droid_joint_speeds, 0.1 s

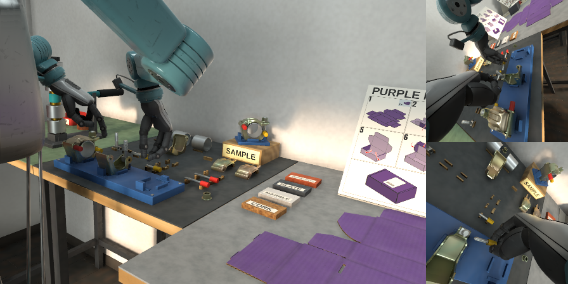R joints 54 15 -73 82 40 -92 72, 432 -66 70, -46 -1 -89, 86 -22 -45, 3, tips 13 39 124, 22 61 126, 4 53 123. L joints 34 46 -64 123 31 -59 27, 363 108 107, -1 0 -100, -72 69 0, 0, tips 33 -78 94, 29 -110 121, 5 -40 64. Torso joints 399. Base. Camera -181 -681 335, 80 55 -25, 57 -82 6

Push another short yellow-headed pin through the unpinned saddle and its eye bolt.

[0.05, -0.02, -0.21, -0.16, 0.08, 0.22, 0.07, 1.00, 0.000, 0.000, 0.000, 0.000, 0.000, 0.000, 0.000, 0.000, 0.000, -0.01, 0.00, -0.01, -0.03, 0.00, 0.03, -0.01, 1.00, 0.000, 0.000, 0.000, 0.000, 0.000, 0.000, 0.000, 0.000, 0.000, 0.007, 0.000, 0.000, 0.00]
